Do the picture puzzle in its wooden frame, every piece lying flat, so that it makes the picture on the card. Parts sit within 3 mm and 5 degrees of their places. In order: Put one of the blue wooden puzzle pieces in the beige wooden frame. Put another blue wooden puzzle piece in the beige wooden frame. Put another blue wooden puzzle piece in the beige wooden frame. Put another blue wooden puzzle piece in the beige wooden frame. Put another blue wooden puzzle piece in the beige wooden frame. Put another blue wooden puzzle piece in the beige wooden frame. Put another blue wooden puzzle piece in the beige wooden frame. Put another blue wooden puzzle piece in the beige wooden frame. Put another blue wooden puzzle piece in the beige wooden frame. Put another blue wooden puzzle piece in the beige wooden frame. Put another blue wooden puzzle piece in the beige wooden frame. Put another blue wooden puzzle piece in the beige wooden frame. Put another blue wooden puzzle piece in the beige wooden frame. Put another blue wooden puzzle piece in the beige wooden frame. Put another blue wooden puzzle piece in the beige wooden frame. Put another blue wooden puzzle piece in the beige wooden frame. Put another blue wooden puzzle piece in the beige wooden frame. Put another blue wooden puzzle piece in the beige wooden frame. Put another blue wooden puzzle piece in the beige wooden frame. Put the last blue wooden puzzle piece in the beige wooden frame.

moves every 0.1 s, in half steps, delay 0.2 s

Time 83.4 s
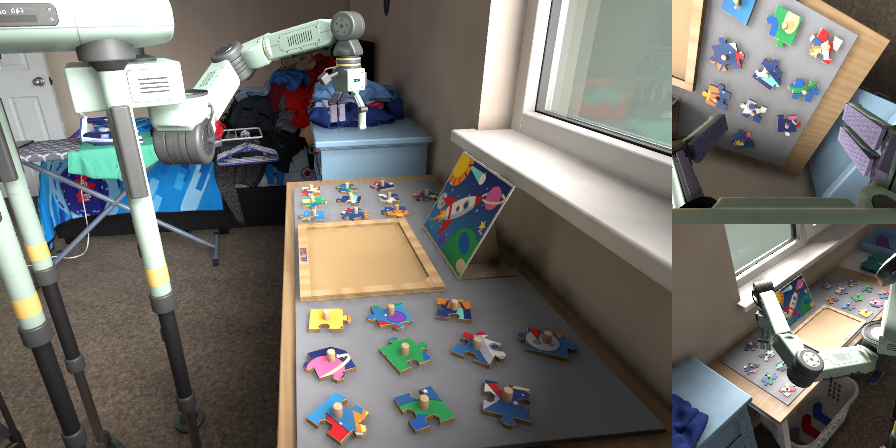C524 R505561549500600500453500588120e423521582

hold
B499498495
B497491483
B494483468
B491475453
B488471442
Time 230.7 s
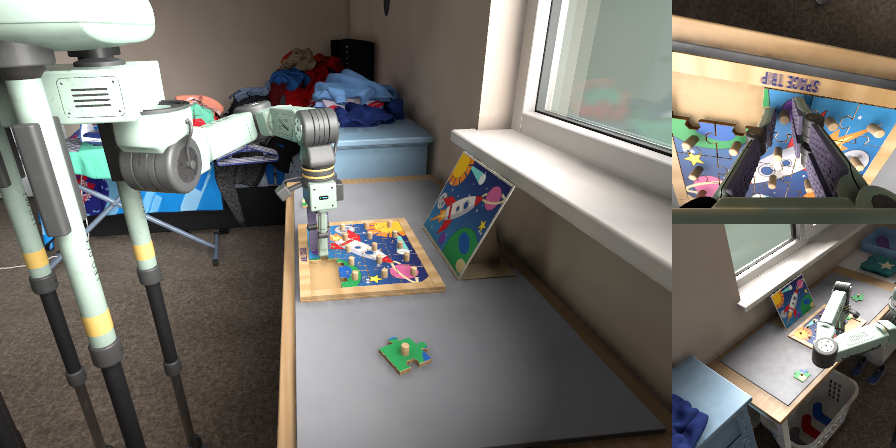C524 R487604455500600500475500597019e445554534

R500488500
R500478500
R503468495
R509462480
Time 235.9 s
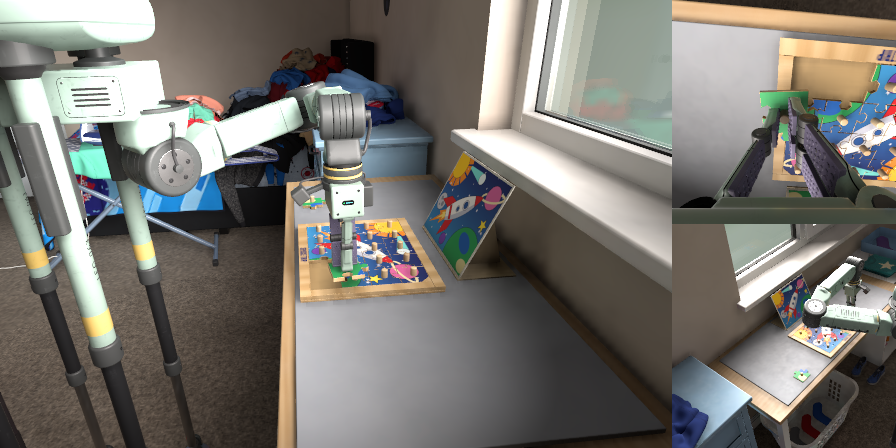C524 R496593426501600499488501599009e473543517

R474510554503508504500
R486524529
R496534509502502501500
R499534502
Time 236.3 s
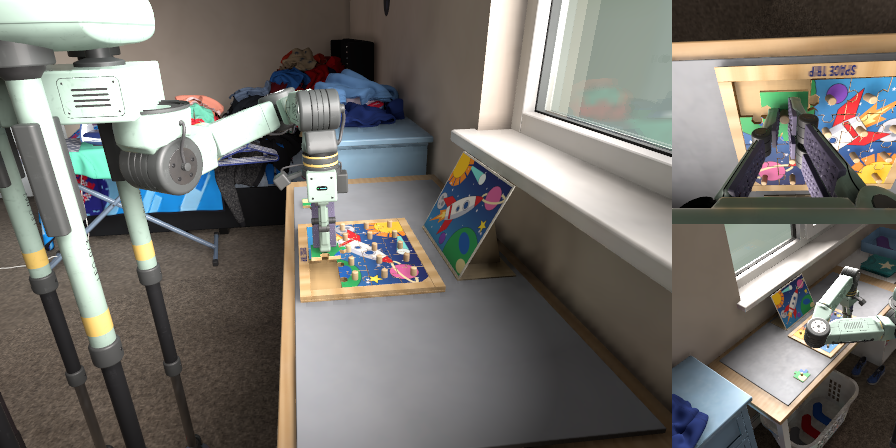C524 R489594440501600499495501600009e462546525

R500524500
R500512500
hold
hold
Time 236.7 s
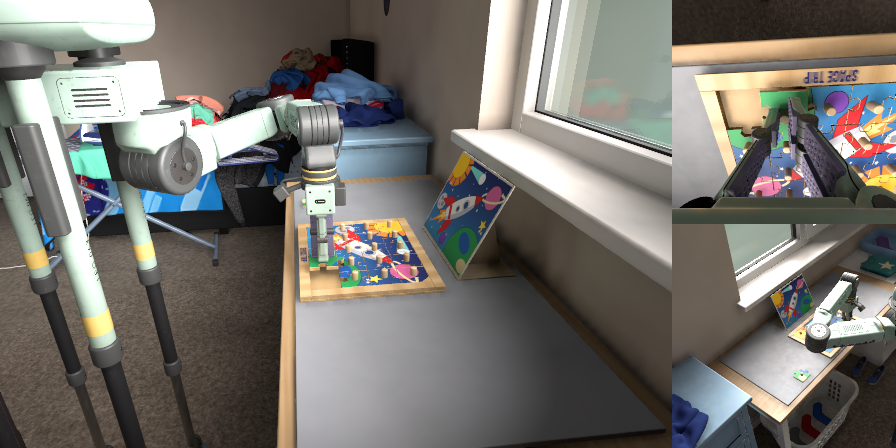C524 R488601441500600500496500600009e461550527

hold
R500500500500498500500
R500504500500496500500
R499508502
R499510502
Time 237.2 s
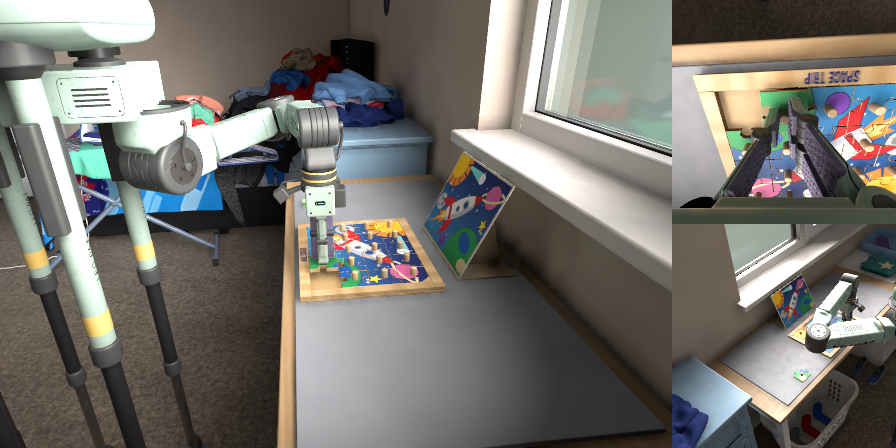C524 R488601441500600500495500600009e461550527

R500510500
R500510500
R500508500
hold
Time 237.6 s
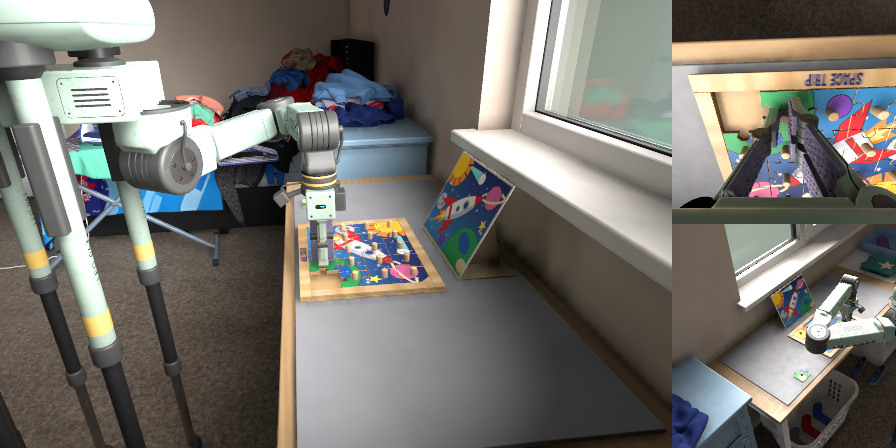C524 R488603441500600500494500600009e460551527

hold
R500502500500500500509
hold
hold
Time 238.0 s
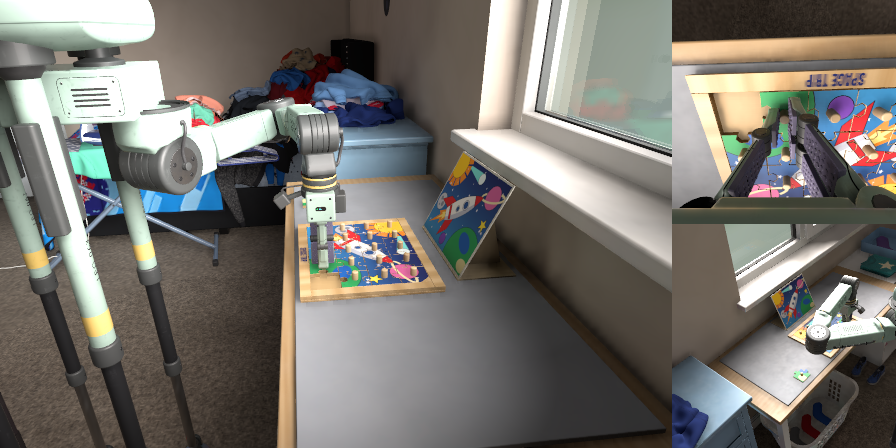C524 R488604441500600500494500600009e460551527

hold
R500498500500500500508
R500492500
R500484500
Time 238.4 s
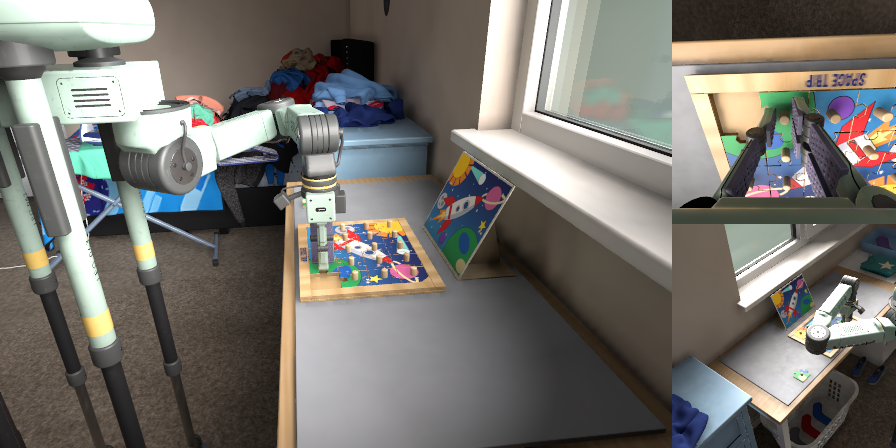C524 R488604441500600500494500600019e460551527

R499474506500498500500
R500468520500494500500
R497468545500486500500
R495472573500476500500
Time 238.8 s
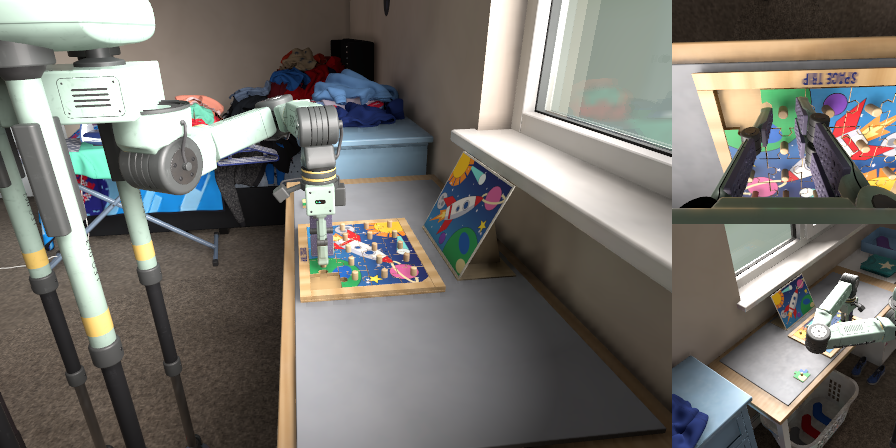C524 R488600442500600500493500600026e460550527

R492484602499466502500e376476548
R489492623499456502500e351476545
R487496635500448500500
R487500635500444500500
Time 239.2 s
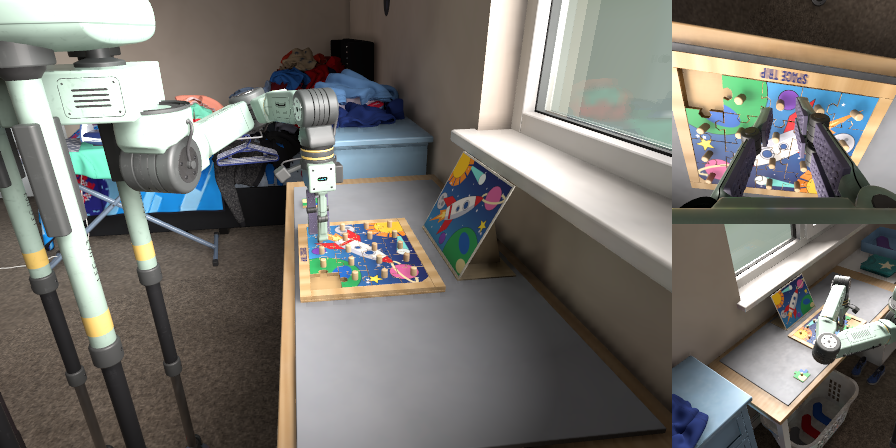C524 R486595464500600499468500595026e433545537

R487502640502440501500
R489500636502442501500
R489502636502442501500
R487504640502442501500
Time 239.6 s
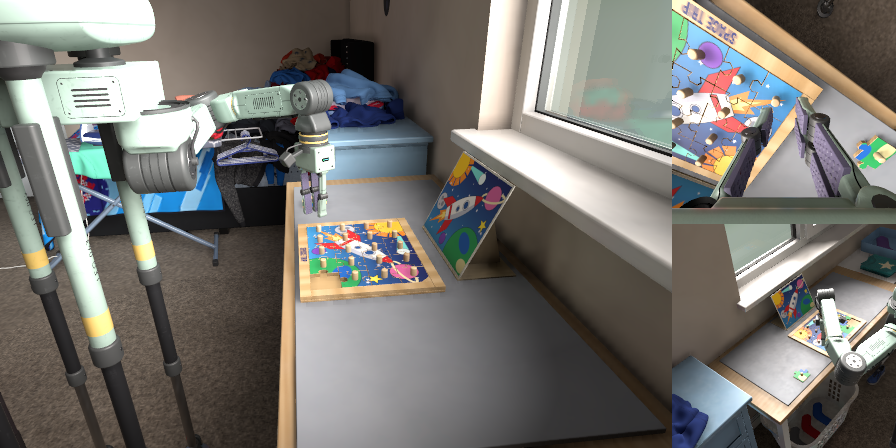C524 R483595490500600499436501576026e411548539

R487506640502444501500
R491508628503450499500
R492508616504458500500
R493508594504468502500
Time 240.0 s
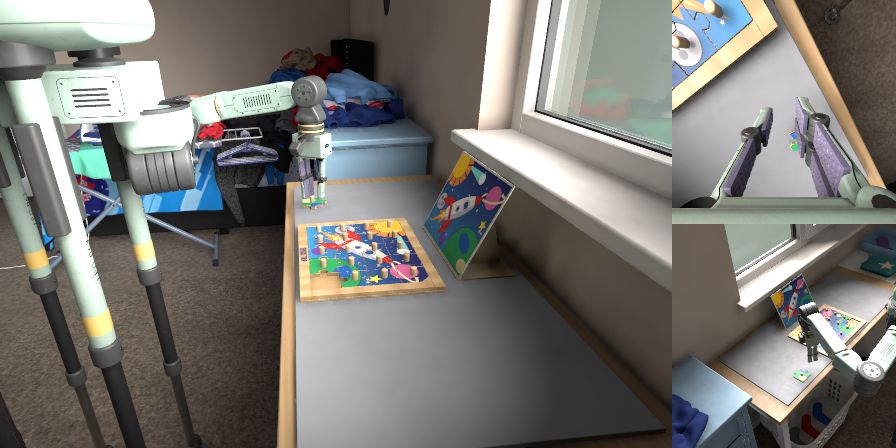C524 R480596520500600498410501543026e394550537

R495506562502480501500
R499504535502490501500
R502502514503496499500
hold
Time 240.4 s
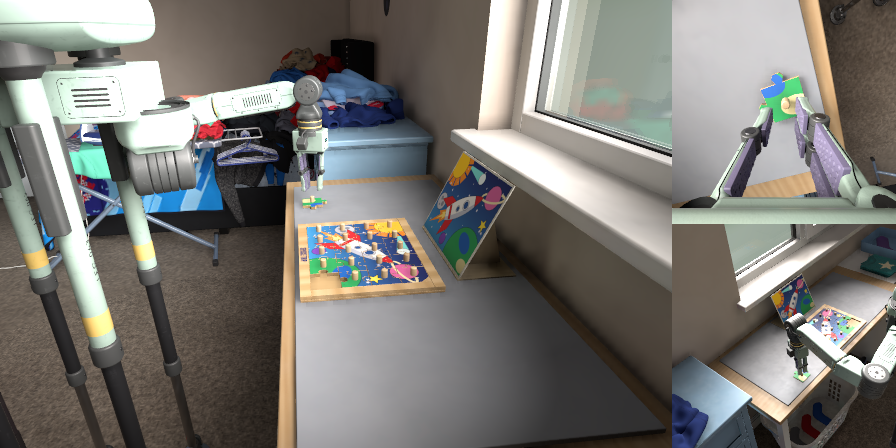C524 R479597538500600499403500523026e389550536

hold
R499508493
R498518486500500500496
R496528485
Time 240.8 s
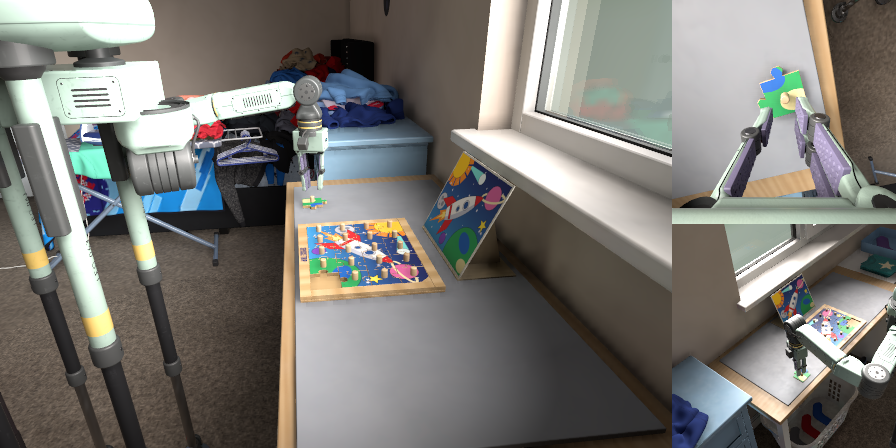C524 R479597538500600500403500522026e389550536

R499532488500500500494
R499528493
R499518497500500500488
R500508500
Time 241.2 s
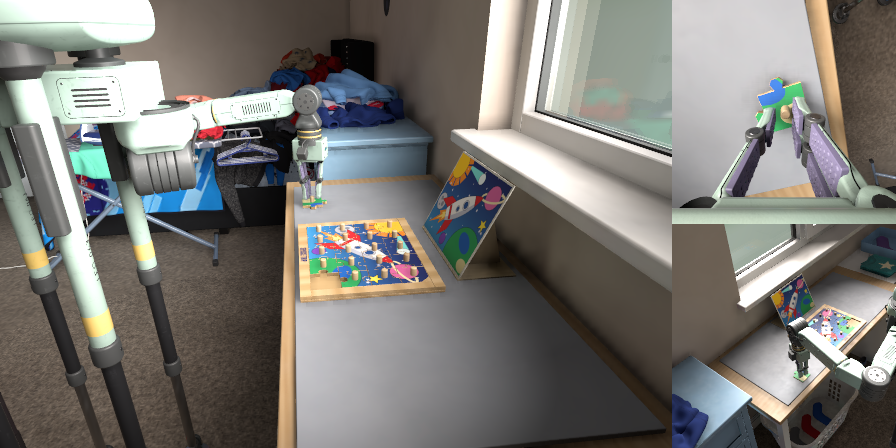C524 R478604535500600500403500522019e388554536

hold
hold
hold
R500500500500500500497
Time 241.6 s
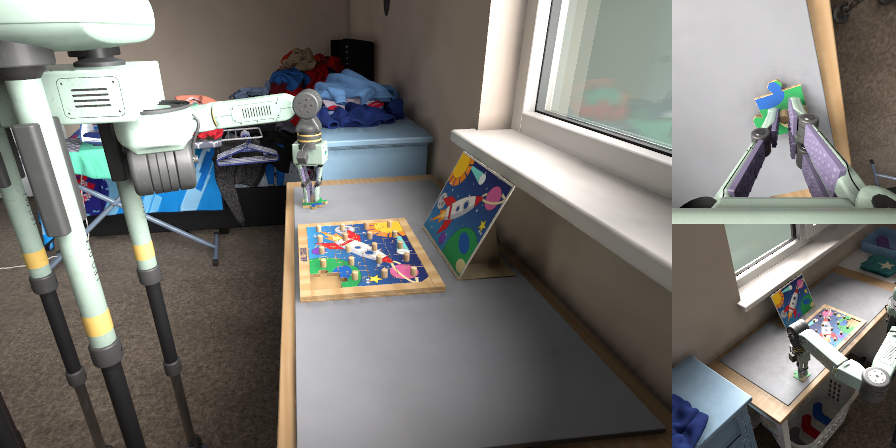C524 R478605535500600500403500522010e388554536

R500498500
R500490500
R500478500
R499460497
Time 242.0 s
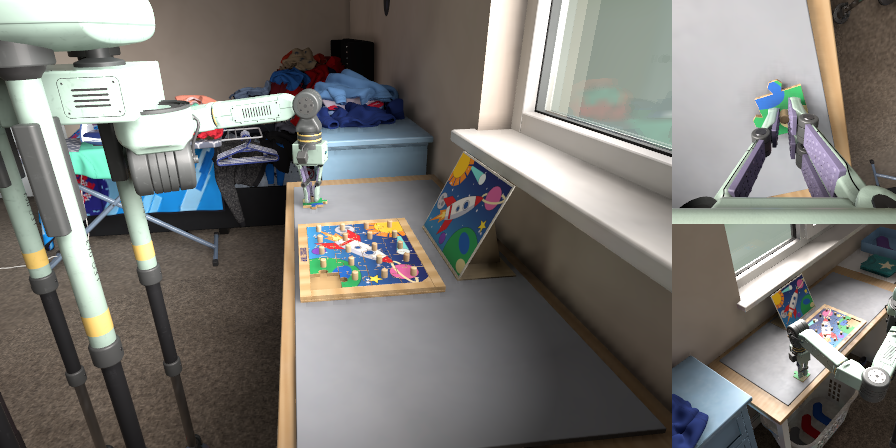C524 R478605535500600500403500522009e388554536

R500448491500496500500
R503454470500490500500
R507470448499482502500e512456499
R509486420499472502500e512444497
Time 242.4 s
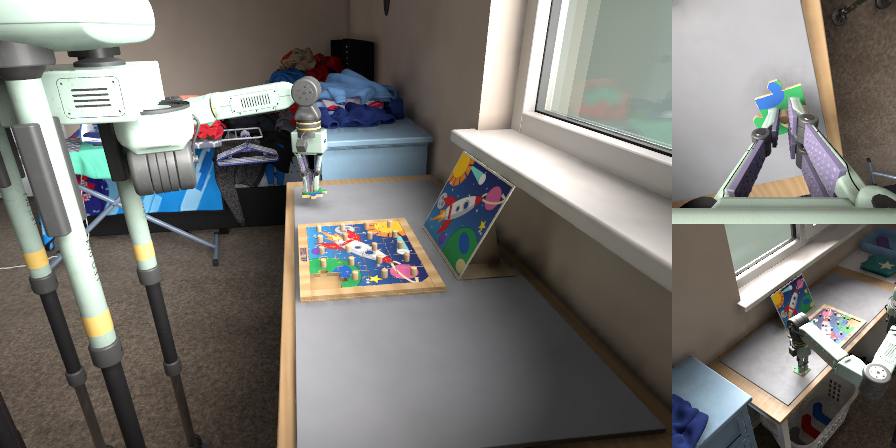C524 R478595532501600500402501519009e389549536

R509496396500462500500e519450498
R511500382500454500500e532462502
R513500374498446499500e547464502
R513500369498442499500e562470505
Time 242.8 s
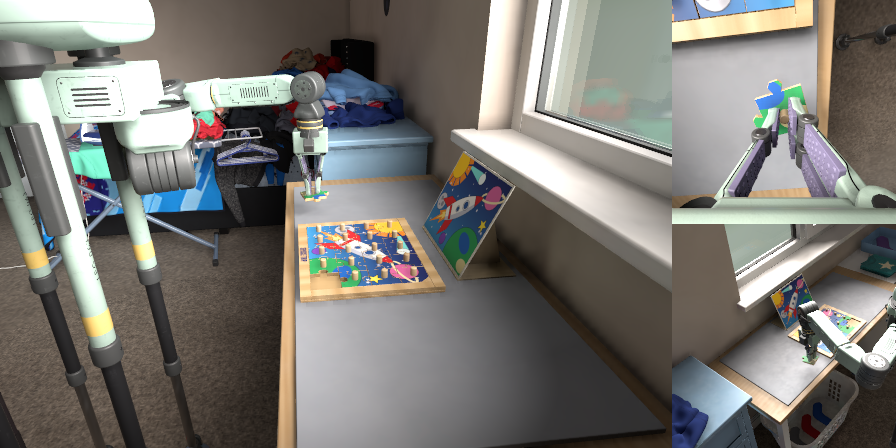C524 R481593511500600501400500492009e394538535

R513500369498440499500e578472503
R512500371498440499500
R513500369498440499500
R514500367498440499500e614462483
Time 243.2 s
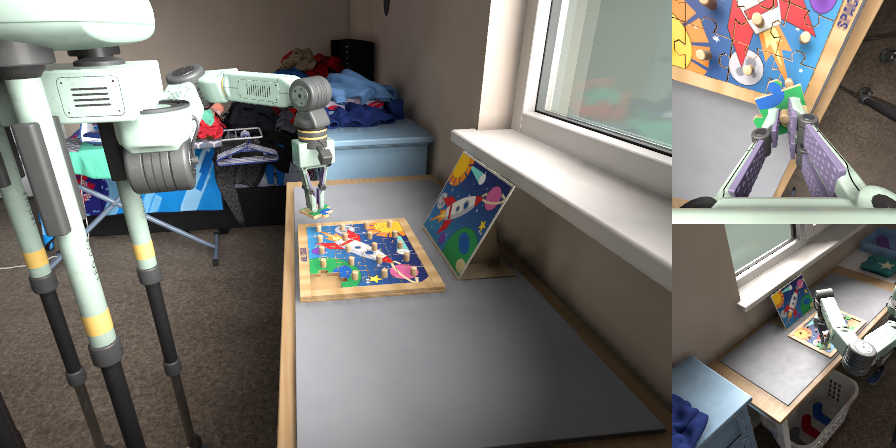C524 R483593487500600501411500455009e405532536

R514500367498440499500e629492483
R514500372496442498500e640518475
R513500369496442498500e643510459
R513500378498450499500e638508446
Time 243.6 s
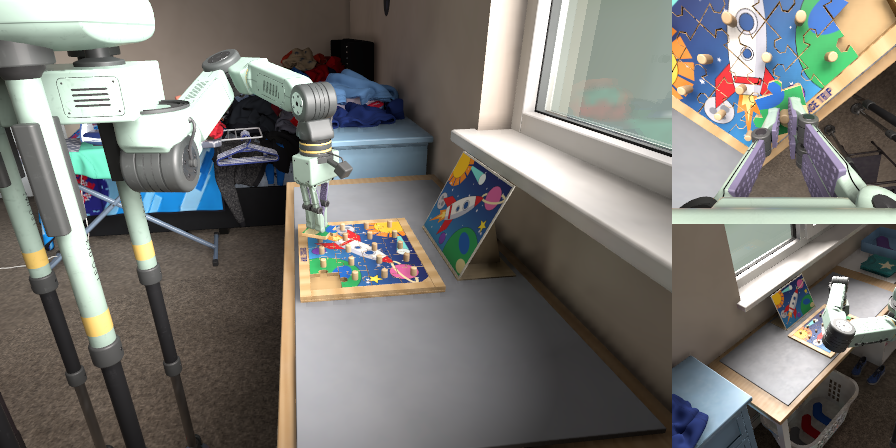C524 R486593459500600501439501421009e430524532

R512500391498460499500e619504439
R510502414498470499500e592508446
R506506441498478499500e564520462
R503520466497488501500e540528481
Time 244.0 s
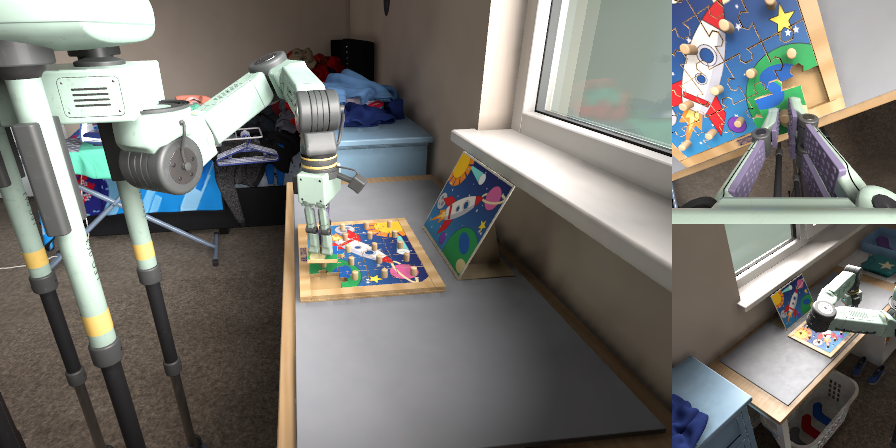C524 R489593434500600501469501405009e460526521

R501534487
R502532496
R500526500
R500514500
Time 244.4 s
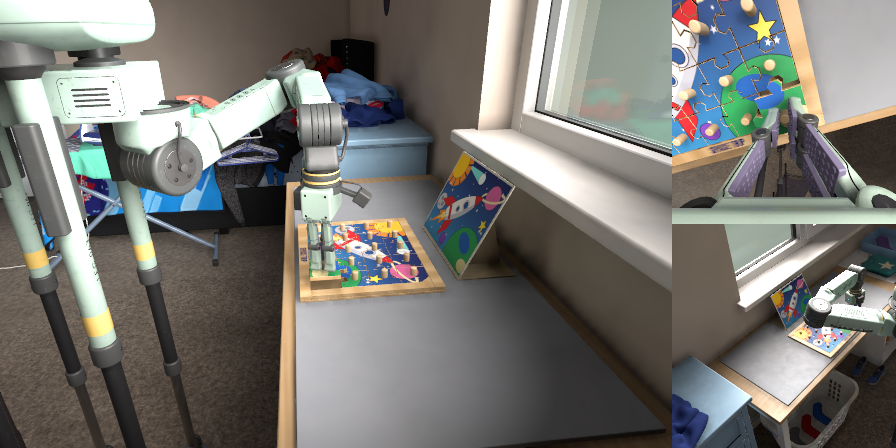C524 R489599428500600500477500403009e470530515

hold
hold
hold
R500502500501498498500
R502504501
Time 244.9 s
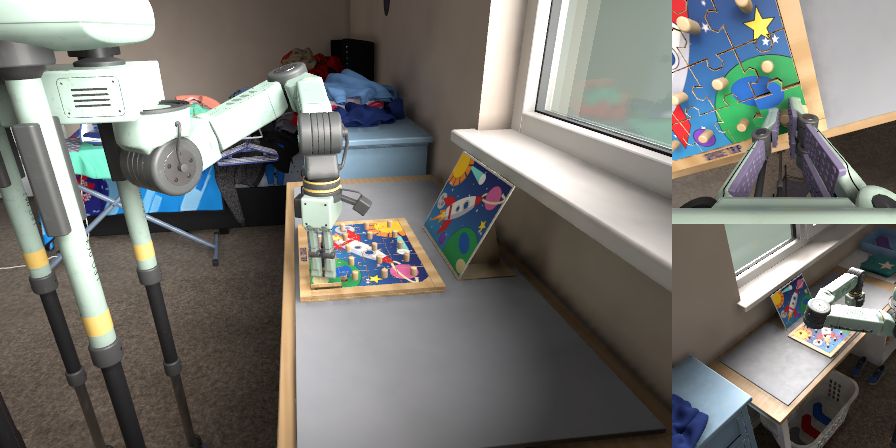C524 R489601428500600500476500403009e470531516

R502508501
R500510500
R500512500
R500512500
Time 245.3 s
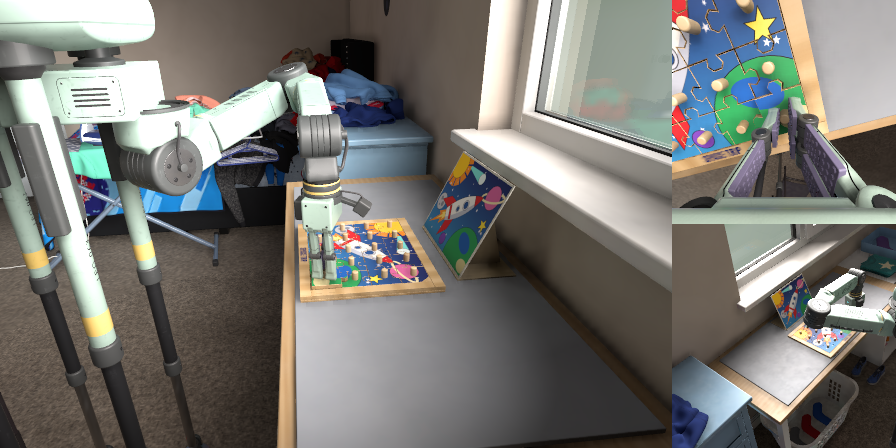C524 R490602428500600500477500403009e471531515

hold
hold
hold
hold
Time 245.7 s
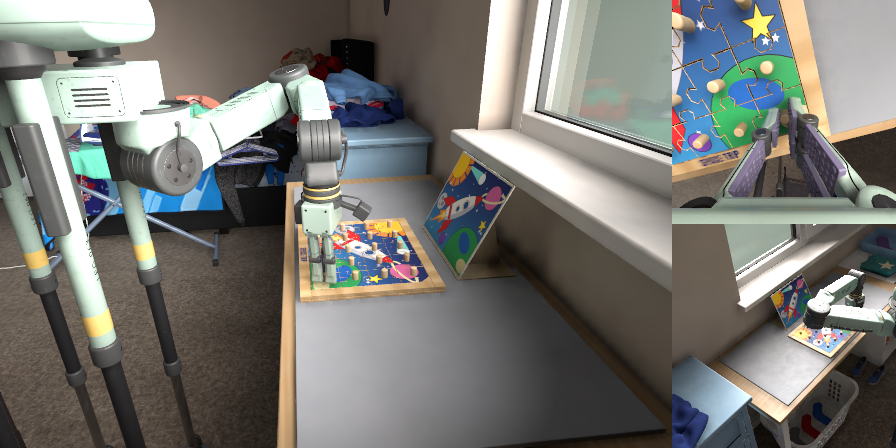C524 R490604428500600500477500403009e471532515

R500502500500500500509
hold
hold
hold
R500494500500500500508
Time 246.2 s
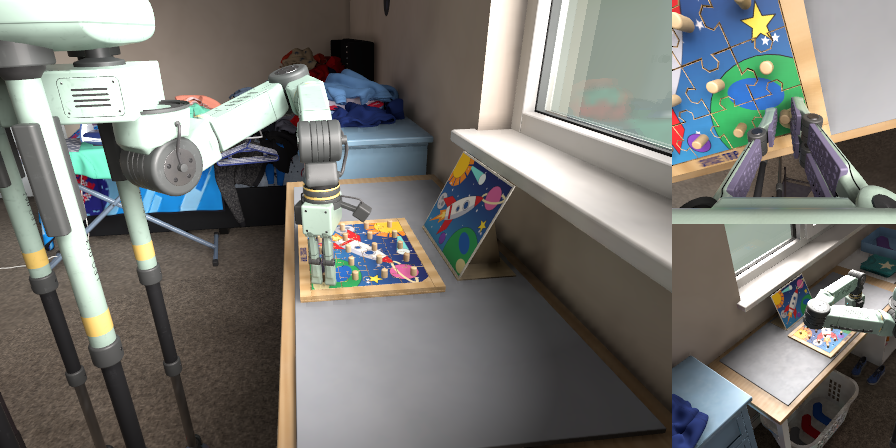C524 R490604428500600500477500403018e471532515

R500486500
R498472499500500500540
R497454496500500500540
R490434484500500500540
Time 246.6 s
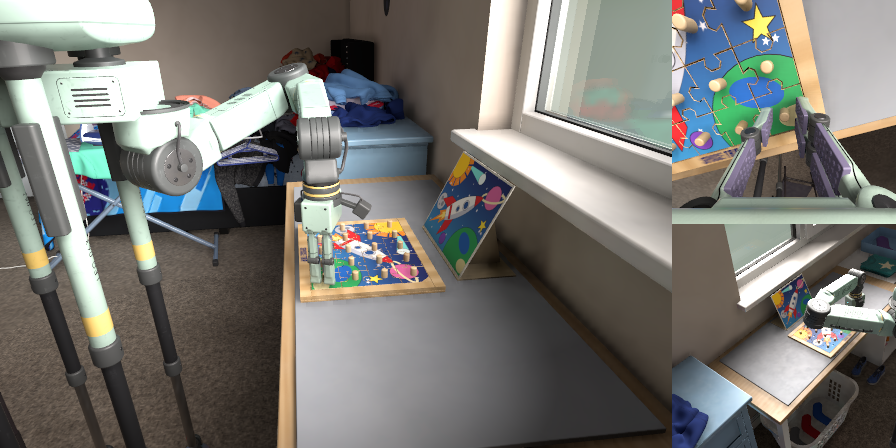C524 R489602428500600500477500403027e471532515

R479418464500500500540e513464473
R465410439500500500535e542482453
R449416416e559478426
R443432409501500503500e570484407
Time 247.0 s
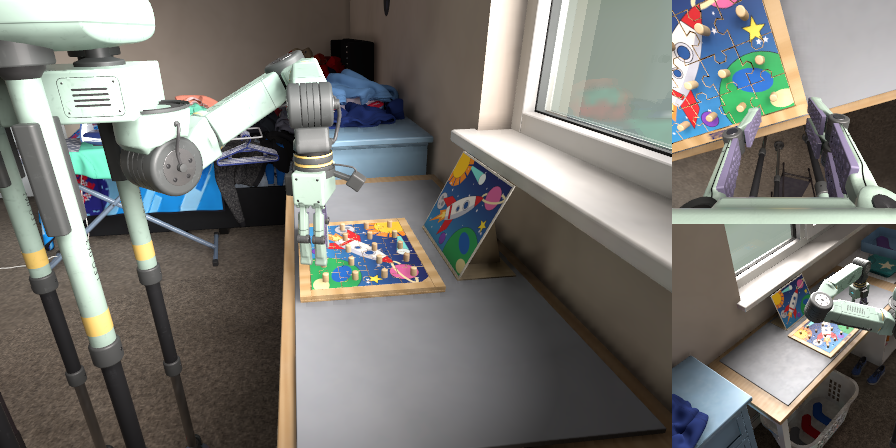C524 R486587422501600500477500403058e471525513

R446450413e561480407
R455470430e545486422
R471486453e535504444
R485496475e526518468
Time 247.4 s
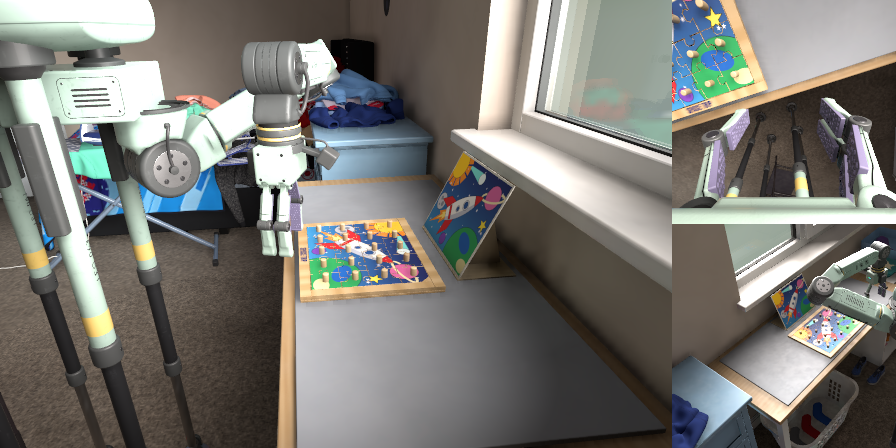C524 R474573402500600501477501403080e486520491

Re515516487
hold
hold
hold
